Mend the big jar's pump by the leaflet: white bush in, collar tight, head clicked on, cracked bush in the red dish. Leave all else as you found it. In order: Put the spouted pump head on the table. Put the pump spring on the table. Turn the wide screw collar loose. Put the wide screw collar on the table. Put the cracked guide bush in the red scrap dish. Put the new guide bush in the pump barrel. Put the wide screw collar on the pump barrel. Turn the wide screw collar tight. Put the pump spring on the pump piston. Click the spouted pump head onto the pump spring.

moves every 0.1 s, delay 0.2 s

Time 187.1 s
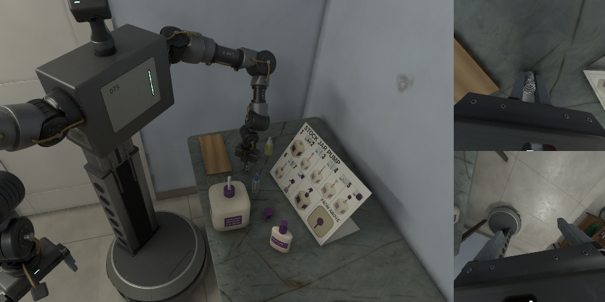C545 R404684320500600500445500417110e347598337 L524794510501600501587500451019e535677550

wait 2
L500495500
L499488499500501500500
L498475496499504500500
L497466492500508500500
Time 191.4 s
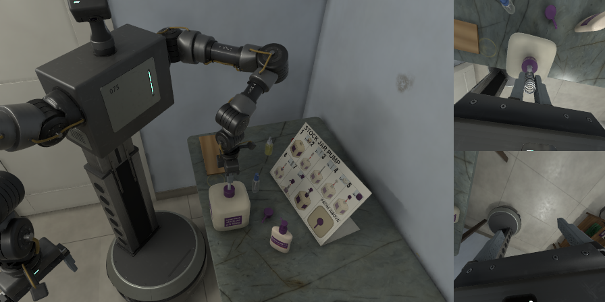C545 R404684320500600500445500417110e347598337 L503739446500600501521501402019e538641486

L500516500
L500510500
L499506500500500500521
L500503500
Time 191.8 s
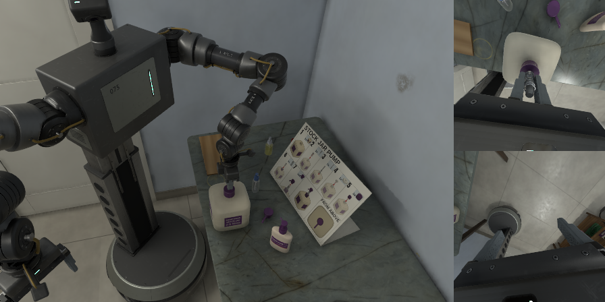C545 R404684320500600500445500417110e347598337 L503748447500600500520500402019e538648486

hold
hold
hold
hold
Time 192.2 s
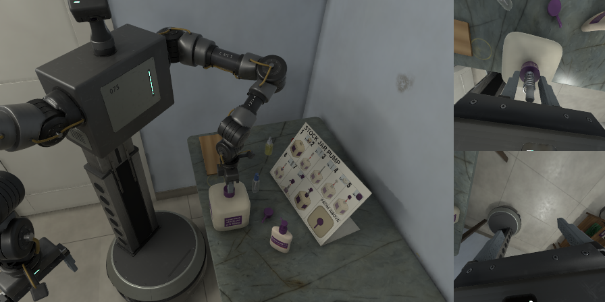C545 R404684320500600500445500417110e347598337 L503750447500600500521501402040e538650486

L499493500
L500486500
L500477500e501479500
Re500499500 L500471500e501473500
L500464500
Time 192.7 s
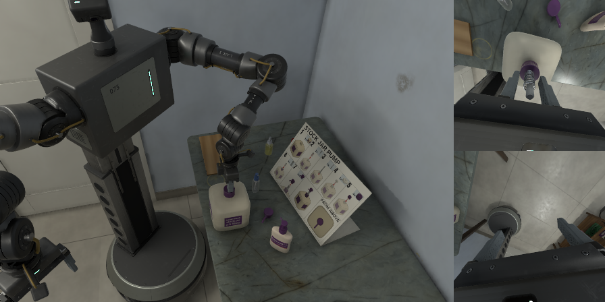C545 R404684320500600500445500417110e347598337 L503747446500600500520500402040e538648486

L503463500500499500528
L517469500500495500500
L533482500500490500500
L544503500501486500500
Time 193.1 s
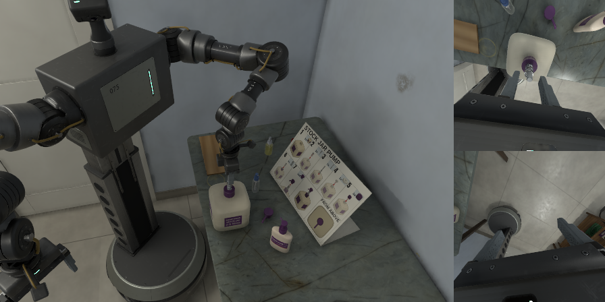C545 R404684320500600500445500417110e347598337 L503735446500600500521500402040e538637487

L547521500500485500500
L544535501500485500500
L539540500500486500500
L534545500500486499500
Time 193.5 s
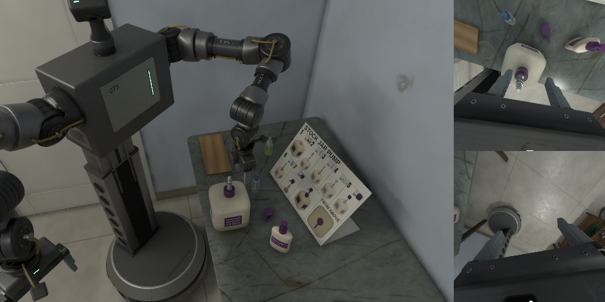C545 R404684320500600500445500417110e347598337 L518734446500600501536501407068e541636494

L530548500500486499500
L527550500500485499500
L525551500499485499500
L522553499499486499500
